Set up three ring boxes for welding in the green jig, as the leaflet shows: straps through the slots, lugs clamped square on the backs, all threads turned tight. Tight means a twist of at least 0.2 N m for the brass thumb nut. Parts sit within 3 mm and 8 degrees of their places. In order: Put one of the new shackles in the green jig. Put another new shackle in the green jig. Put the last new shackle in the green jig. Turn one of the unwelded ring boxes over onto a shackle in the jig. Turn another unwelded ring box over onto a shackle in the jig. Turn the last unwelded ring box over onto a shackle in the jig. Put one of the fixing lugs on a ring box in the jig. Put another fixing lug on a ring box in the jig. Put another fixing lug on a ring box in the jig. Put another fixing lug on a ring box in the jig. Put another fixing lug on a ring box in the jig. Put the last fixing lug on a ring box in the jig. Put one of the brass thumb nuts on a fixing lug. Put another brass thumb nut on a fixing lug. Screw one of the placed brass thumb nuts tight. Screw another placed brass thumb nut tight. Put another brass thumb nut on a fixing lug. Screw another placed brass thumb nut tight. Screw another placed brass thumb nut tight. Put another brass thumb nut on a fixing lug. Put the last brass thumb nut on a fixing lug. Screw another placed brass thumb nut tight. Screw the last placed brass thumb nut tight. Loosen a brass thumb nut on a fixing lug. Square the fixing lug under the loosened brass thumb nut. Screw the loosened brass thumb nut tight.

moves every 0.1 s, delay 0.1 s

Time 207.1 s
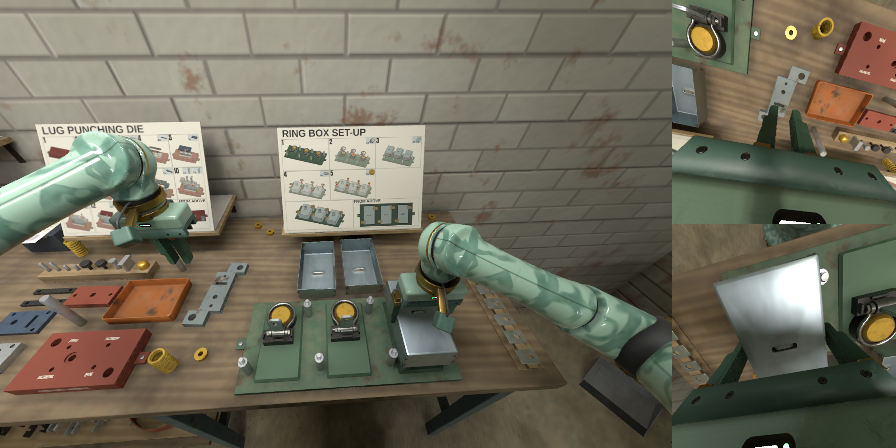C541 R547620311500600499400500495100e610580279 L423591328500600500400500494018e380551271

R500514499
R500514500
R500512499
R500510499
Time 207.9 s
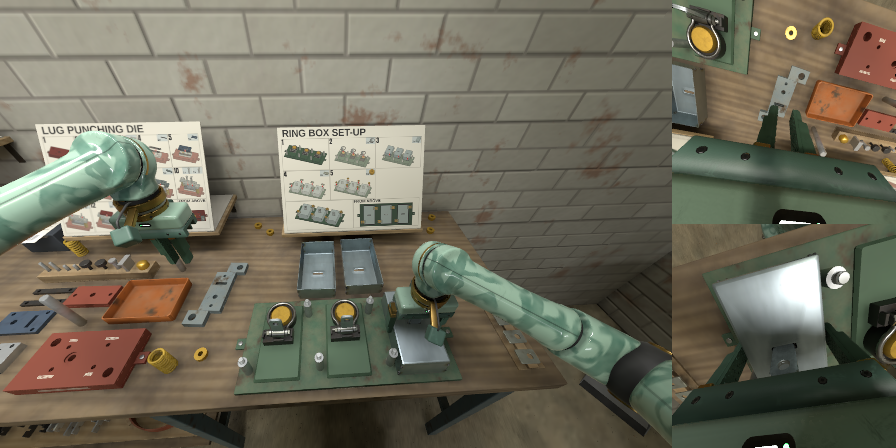C541 R547631311500600499400500495100e608588274 L423591328500600500400500494018e380551272

hold
hold
R500500500500500500500
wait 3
R500500500500500500511
hold
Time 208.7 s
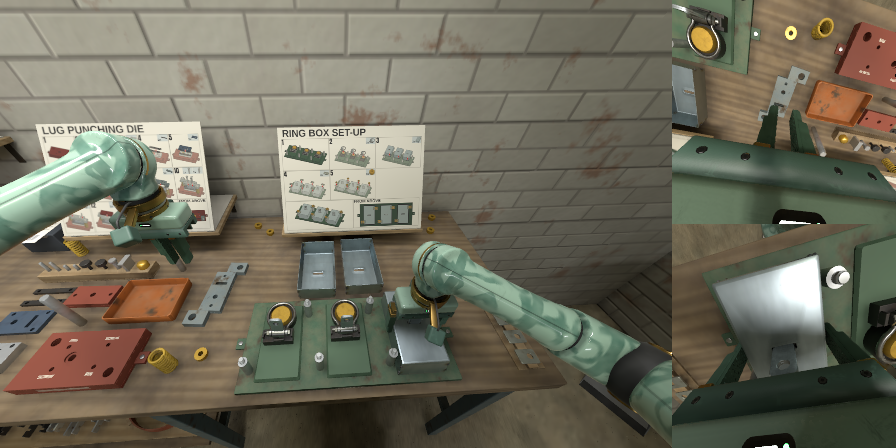C541 R547631311500600499400499495100e608588274 L423591328500600500400500494018e380551272

hold
hold
R500495499
R500484499
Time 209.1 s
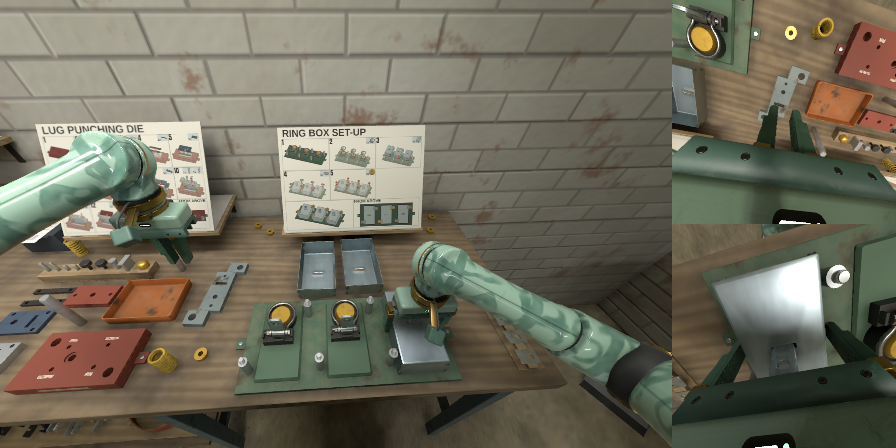C541 R547630311500600499400499495110e608588274 L423591328500600500400500494018e380551272

R500471500
R500457500
R501452500500500502500e509469517
R502457501499500509500e513480502
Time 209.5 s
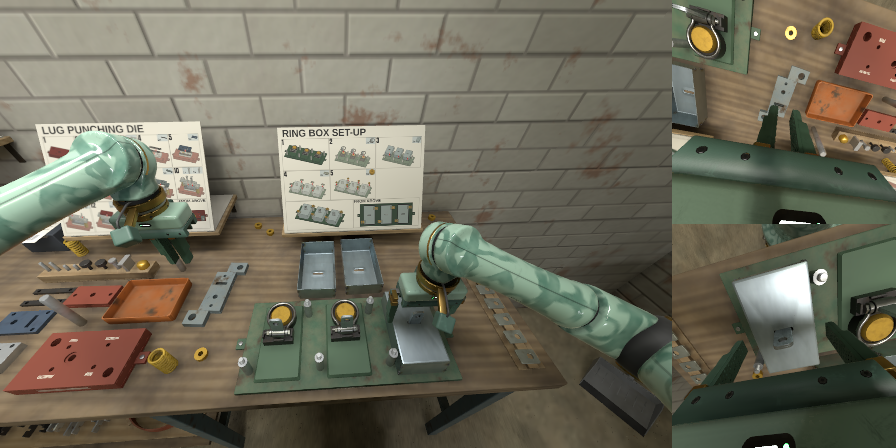C541 R547616312499600500400499495110e610580279 L423591328500600500400500494018e380551272

R503465502498500517500e517492488
R503474503498500521500e518502479
R504480503498500522500e516507475 L504501502500500500503
R504481504499500523500 L513504506
